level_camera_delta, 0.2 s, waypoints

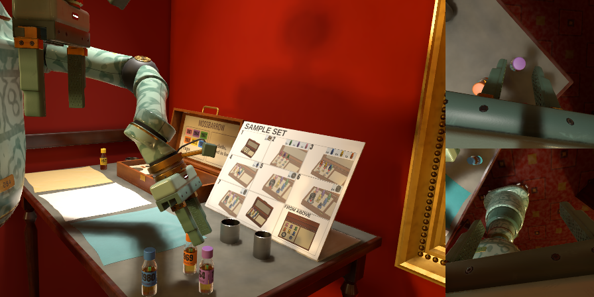R -209 41 466, 0 100 0, 1 0 -100, 110. L -27 284 626, 49 86 -13, -26 0 -97, 38. Base. Camera 1200, 1 19 98, 100 -5 0

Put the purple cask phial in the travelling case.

R500500500 L505512499500500500500 B500500500
